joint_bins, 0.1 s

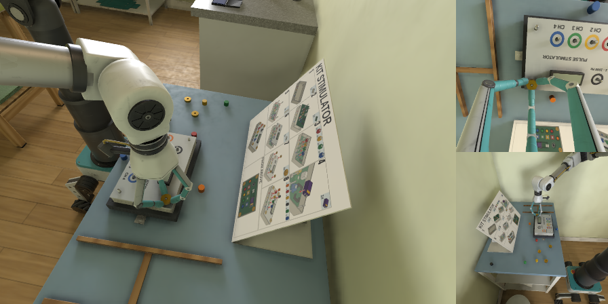R joints 67 69 -96 107 73 -67 -22, 483 -406 62, 0 0 -100, 44 90 0, 19, tips 0 -15 198, 13 9 198, -14 7 199. Torso joints 481. Base. Camera 627 -631 557, -4 62 -78, 98 16 8

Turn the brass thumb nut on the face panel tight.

127 128 129 128 128 128 140 5 128 128 128 128 128 128 128 128 128 128 128 128 128
